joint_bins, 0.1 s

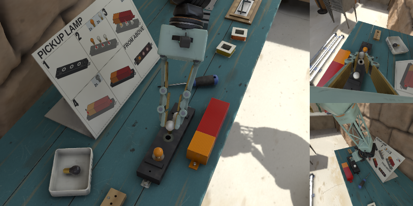R joints -19 62 85 63 49 -133, 825 510 100, -15 66 -74, 98 22 0, 24. Torso joints 243. Camera 623 1046 801, 28 -60 -75, -90 -43 0

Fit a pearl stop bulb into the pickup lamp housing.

129 129 129 131 128 125 28 128
